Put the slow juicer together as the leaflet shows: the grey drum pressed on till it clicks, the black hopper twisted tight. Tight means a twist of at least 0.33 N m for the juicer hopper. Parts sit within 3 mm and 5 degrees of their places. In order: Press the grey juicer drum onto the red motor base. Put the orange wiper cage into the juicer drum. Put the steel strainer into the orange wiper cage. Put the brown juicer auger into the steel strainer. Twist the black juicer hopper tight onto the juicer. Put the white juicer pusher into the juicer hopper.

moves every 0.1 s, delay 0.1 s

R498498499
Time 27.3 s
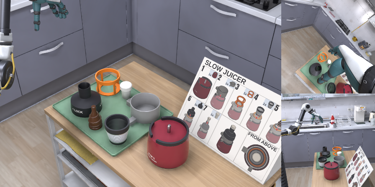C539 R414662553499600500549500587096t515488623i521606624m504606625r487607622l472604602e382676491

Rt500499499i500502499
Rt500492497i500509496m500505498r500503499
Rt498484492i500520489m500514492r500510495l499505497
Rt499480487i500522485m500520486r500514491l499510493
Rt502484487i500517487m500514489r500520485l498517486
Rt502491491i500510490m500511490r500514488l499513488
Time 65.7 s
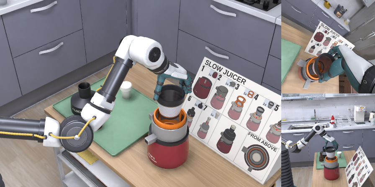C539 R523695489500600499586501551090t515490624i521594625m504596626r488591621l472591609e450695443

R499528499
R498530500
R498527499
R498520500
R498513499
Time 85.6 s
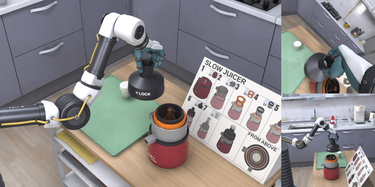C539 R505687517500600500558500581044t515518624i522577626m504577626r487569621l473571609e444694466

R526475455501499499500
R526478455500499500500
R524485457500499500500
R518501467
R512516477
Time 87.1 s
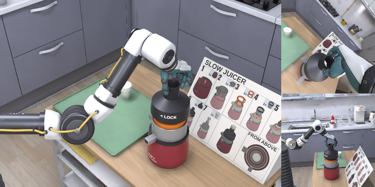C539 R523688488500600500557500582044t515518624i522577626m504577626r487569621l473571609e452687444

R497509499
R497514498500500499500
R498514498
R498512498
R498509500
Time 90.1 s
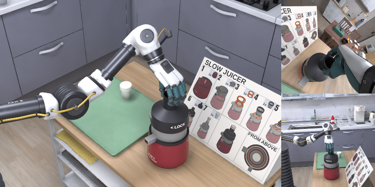C539 R524699489500600499576499435044t512518624i522576626m505578626r487569622l473571609e442690474

R498497498500504500500t511537488i498477494
R497497498500504500500
R497497498500504500500
R497497498500504500500
R497497498500504500500t513537488
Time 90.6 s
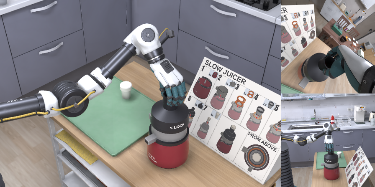C539 R524699489500600499572499431044t512518624i522576626m505578626r487569622l473571609e441688475

R497497499500500500500
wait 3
Rt513537487
Rt512532490i498481495m499486496
Rt505514498i499492499m500494499
R497496499t500499500i500501500m500501500r500501500l500501500
R497492499t500497500i500503500m500503500r500503500l500503500
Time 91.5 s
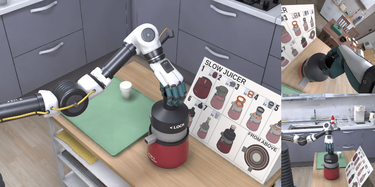C539 R524699489500600499572499431044t513518624i523576626m505578626r487569622l473571609e441688475

R497488499t500495500i500504500m500504500r500505500l500505500
R498483499t501485499i499513499m500513499r500518500l500517500
R498481499t501481499i499519499m500517499r500522500l500522498
R497475502t501486500i499513500m499511499r500518500
R495472506t501495501i499505500r500509500
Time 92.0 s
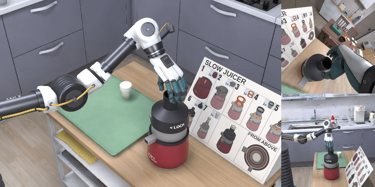C539 R524694489500600499572499430064t513507624i522586625m505588626r487582622l472584610e441683477

R492476511500494500500i499499500
R490486515500487500500
R489495517500482500500
R488500520500480500500
R486504524501480500500
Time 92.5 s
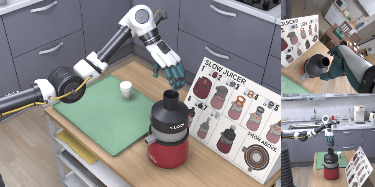C539 R521684495500600499581499442081t515499625i521595625m504595625r487595622l472596607e440679480

R484508527501480500500
R482512531500481500500
R481516534500481500500
R479520538500480500500
R478523540501480500500
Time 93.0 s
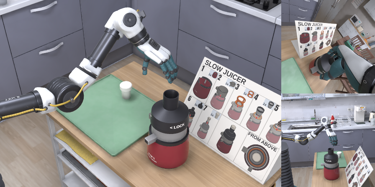C539 R514689508500600499596499471081t515499625i521595625m504595625r487595622l472596607e436691482

R477527542501481500500
R477528542500483500500
R477529542500484500500
R477529542501485500500
R477529542501485500500
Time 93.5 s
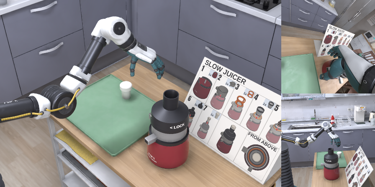C539 R502705532500600499600500507081t515499625i521595625m504595625r487595622l472596607e428702487

R477531542500484500500
R478530541500483500500
R478531540500482500500
R480530537501481500500
R481528534501481500500
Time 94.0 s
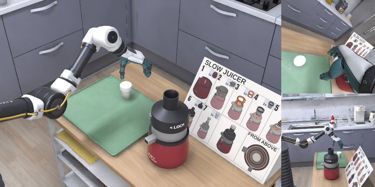C539 R491721554500600499593500536081t515499625i521595625m504595625r487595622l472596607e418708493

R484526530501481500500
R486523525501481500500
R488519519501481500500
R490517515500481500500
R493515510500485500500
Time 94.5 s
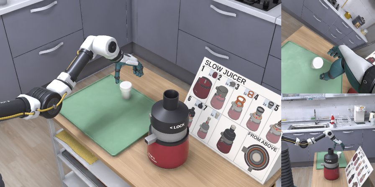C539 R483735569500600500576500566081t515499625i521595625m504595625r487595622l472596607e414709495

R495514507501490500500
R497509503501495500500
hold
hold
hold
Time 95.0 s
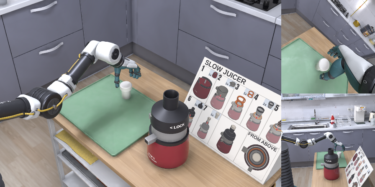C539 R481742572500600500564500577081t515499625i521595625m504595625r487595622l472596607e414710495

hold
R499507500t500508500i500490500m500490500r500492500l500494502
R499515500t500510500i500487500m500488500r500489500l500492503
R499518499500499500500t500510499i500488500m500488500r500489499l500490502
R499513499t500509499i500488500m500488500r500489499l500486501
R499506499t500510500i500488500m500488500r500488500
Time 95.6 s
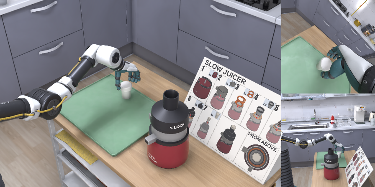C539 R481747572500600500564500577061t515508625i521583625m504584625r487585622l472588609e414711494

Rt500511500i500493500m500490500r500489500l500490500
Rt500501500i500501500m500501500r500494500l500495500
Rt501505499i500499499m500501499
Rt501510499i500496499m500499499
Rt501511499i500494499m500497499
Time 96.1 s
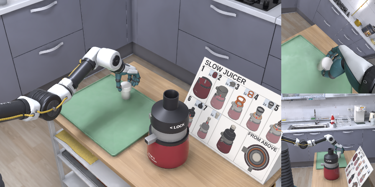C539 R481749572500600500563500577050t515512624i521577625m504578625r487572621l472574610e414711494

R498498499m500496499
Rt500511499i499492499m500494499r500498500l500498500
hold
hold
R500485496
R503472490
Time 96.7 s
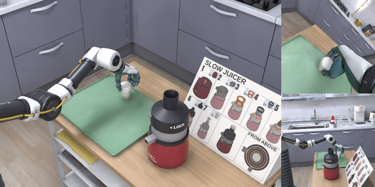C539 R481749572500600500563500577047t515514624i521576625m503577625r487570621l472572610e414711494

R508459481
R511456472
R515454467
R516455464
R516458464
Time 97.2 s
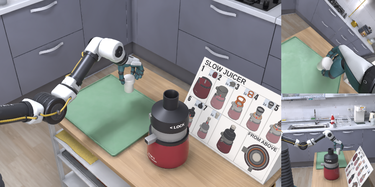C539 R486731562500600501563500577047t515514624i521576625m503576625r487570621l472572610e420711489

R517458462
R517458462
R517459462
R517459461
R517460460
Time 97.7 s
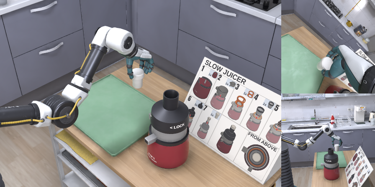C539 R496711543500600501563500577047t515514624i521576625m503576625r487570621l472572610e431706480

R517461461
R517461460
R517462460
R518462460
R518463459t499512499
